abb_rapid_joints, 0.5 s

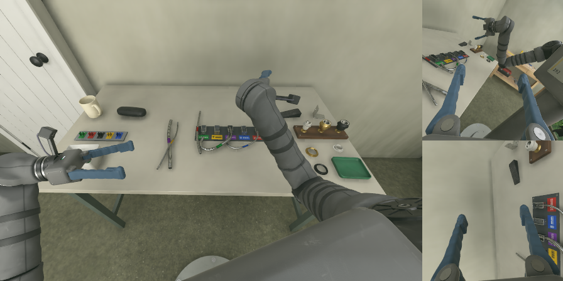R joints 26 25 -15 128 103 140 61, 558 -403 257, 64 -63 -45, -52 8 -85, 124. L joints 15 22 1 109 -105 111 -71, 429 111 238, -10 -99 -7, -93 7 36, 124. Camera 94 -25 624, 62 -21 -75, -32 -95 0
T_ROB_R: MoveAbsJ [26.2,24.6,-14.6,128.3,103.1,139.7,61.0], vmax, fine, tool0;
T_ROB_R: g_MoveTo 124.0;
T_ROB_L: MoveAbsJ [15.3,22.2,1.3,108.9,-104.7,110.9,-71.4], vmax, fine, tool0;
T_ROB_L: g_MoveTo 124.0;

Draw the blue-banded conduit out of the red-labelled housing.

T_ROB_R: MoveAbsJ [19.1,39.9,-27.6,125.7,123.9,127.3,41.3], vmax, fine, tool0;
